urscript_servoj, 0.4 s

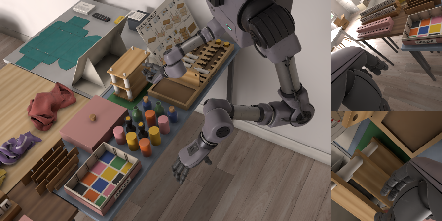R joints -29 10 102 126 51 83, 289 -419 181, 64 -76 11, 3 -12 -99, 28, tips 15 25 124, 22 68 125, 5 68 125, -11 41 66, -27 38 59. L joints -22 12 136 8 -81 0, 333 300 322, -6 7 -100, -99 13 7, 96, tips 15 12 123, 26 -105 124, 5 -106 125, -16 -106 122, -40 -102 103. Torso joints 725. Base. Camera 564 931 1377, -17 -65 -75, -93 35 -9
servoj([-0.5003, 0.1713, 1.7819, 2.1904, 0.8948, 1.4572]) # right
rq_move(180) # right
set_thumb([0.015, 0.025, 0.124]) # right
set_index([0.022, 0.068, 0.125]) # right
set_middle([0.005, 0.068, 0.125]) # right
set_ring([-0.011, 0.041, 0.066]) # right
set_little([-0.027, 0.038, 0.059]) # right
servoj([-0.3804, 0.2140, 2.3778, 0.1443, -1.4062, 0.0072]) # left
rq_move(0) # left
set_thumb([0.015, 0.012, 0.123]) # left
set_index([0.026, -0.105, 0.124]) # left
set_middle([0.005, -0.106, 0.125]) # left
set_ring([-0.016, -0.106, 0.122]) # left
set_little([-0.040, -0.102, 0.103]) # left
set_torso([0.725])
set_base([0.000, 0.000, 0.0000])

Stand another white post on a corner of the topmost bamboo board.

servoj([-0.5071, 0.1654, 1.7836, 2.1769, 0.8858, 1.4631]) # right
set_index([0.022, 0.069, 0.125]) # right
set_middle([0.005, 0.069, 0.125]) # right
set_base([0.000, 0.000, 0.0005])
